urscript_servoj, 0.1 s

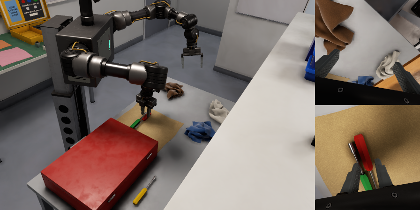R joints 93 12 -115 122 -68 -10 134, 387 -105 46, 0 0 -100, 89 -45 0, 30. L joints 104 38 -106 83 -66 15 47, 633 276 192, 17 -26 -95, 99 0 17, 110. Torso joints 730. Base. Camera 532 -1192 941, -6 80 -60, 99 12 7
servoj([1.6251, 0.2087, -1.9998, 2.1227, -1.1838, -0.1726, 2.3368]) # right
rq_move(185) # right
servoj([1.8076, 0.6659, -1.8491, 1.4416, -1.1479, 0.2664, 0.8117]) # left
rq_move(0) # left
set_torso([0.730])
set_base([0.000, 0.000, 0.0000])

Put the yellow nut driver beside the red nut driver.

servoj([1.6819, 0.2273, -1.9726, 2.1627, -1.1930, -0.1190, 2.3621]) # right
set_base([0.000, 0.000, 0.0001])
